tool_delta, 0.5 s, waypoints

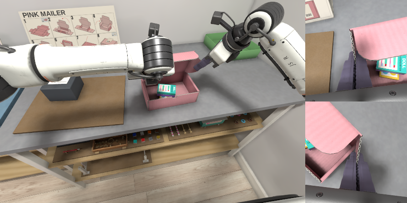R 188 330 483, -27 83 49, 65 -22 73, 2. L -26 332 422, -14 72 68, 98 2 17, 2. Base. Head -9 49. Camera 1259, 0 75 66, 100 0 0

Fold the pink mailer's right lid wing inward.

R514495524479517566498 L506514520507513486498 B500500500 E499500
